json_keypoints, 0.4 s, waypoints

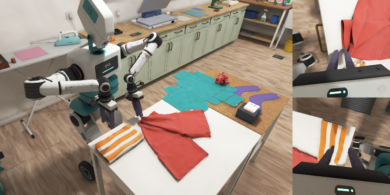R 365 -248 294, 0 0 -100, -100 10 0, 59. L 393 18 189, 38 -7 -92, 92 -10 39, 22. Base. Camera 1011 -835 1099, -45 67 -59, 82 57 3
{"right": {"points": [364.7, -247.5, 414.3, 403.7, -251.7, 294.3, 325.4, -244.1, 294.4]}, "left": {"points": [346.9, 26.7, 299.7, 412.3, 16.0, 197.5, 373.5, 20.4, 181.0]}, "base": [0.0, 0.0, 0.000]}

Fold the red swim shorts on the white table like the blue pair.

{"right": {"points": [364.1, -247.3, 414.0, 403.1, -251.5, 293.9, 324.7, -243.9, 294.0]}, "left": {"points": [354.0, 38.5, 323.2, 414.4, 31.4, 216.9, 367.4, 31.5, 201.6]}, "base": [1.0, 0.0, 0.000]}
